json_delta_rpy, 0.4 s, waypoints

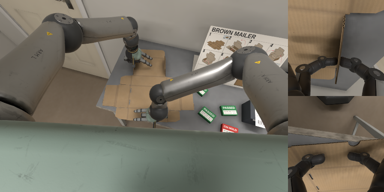R 326 -39 4, 17 2 -98, -1 100 2, 42, tips 0 -30 128, 23 103 129, 0 30 130, -23 103 129. L 669 91 40, 18 -1 -98, -1 100 -1, 1, tips 0 15 129, 23 -101 131, 0 -4 129, -23 -102 130. Base. Head 3 66. Camera 114 3 748, 41 2 -91, 5 -100 0

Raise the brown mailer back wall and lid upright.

{"right": {"position": {"x": 0.7, "y": -1.3, "z": -8.4}, "rotation": {"roll": 0.2, "pitch": 0.0, "yaw": -0.1}, "grip": 0.35, "thumb": {"thumb_x": 0.0, "thumb_y": -2.4, "thumb_z": 3.9}, "index": {"index_x": 0.0, "index_y": -0.4, "index_z": -0.1}, "middle": {"middle_x": 0.0, "middle_y": -1.7, "middle_z": 1.1}, "ring": {"ring_x": 0.0, "ring_y": -0.4, "ring_z": 0.5}}, "left": {"position": {"x": -26.2, "y": 4.7, "z": 76.3}, "rotation": {"roll": 0.1, "pitch": -2.5, "yaw": 0.0}, "grip": 0.00, "thumb": {"thumb_x": 0.0, "thumb_y": -6.0, "thumb_z": -3.0}, "index": {"index_x": 0.0, "index_y": 10.3, "index_z": 8.2}, "middle": {"middle_x": 0.0, "middle_y": 6.6, "middle_z": -3.6}, "ring": {"ring_x": 0.0, "ring_y": 11.3, "ring_z": 9.3}}, "base": {"forward": 0.0, "left": -0.2, "turn_left": 0.0}, "head": {"pan": -0.1, "tilt": -0.1}}
